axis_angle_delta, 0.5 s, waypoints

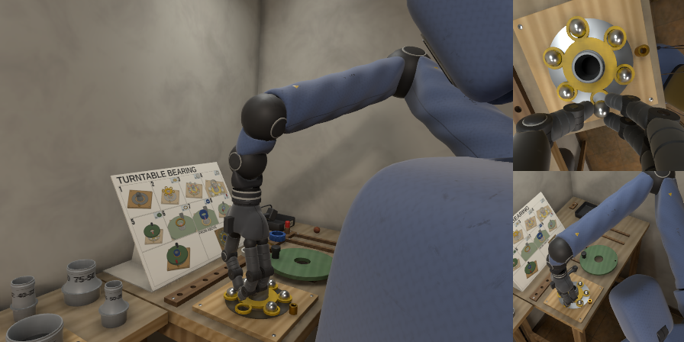R 489 144 74, 0 0 -100, -94 -34 0, 13, tips 0 -17 176, 15 18 177, -15 19 178. Base. Camera -158 345 417, 94 -32 -15, -32 -95 4

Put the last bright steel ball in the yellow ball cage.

position: 0.2 0.1 -2.7; gripper: 0.0; thumb: 0.0 0.5 -0.1; index: 0.0 -0.4 -0.1; middle: 0.0 -0.5 -0.2
base: 0.0 0.0 0.0
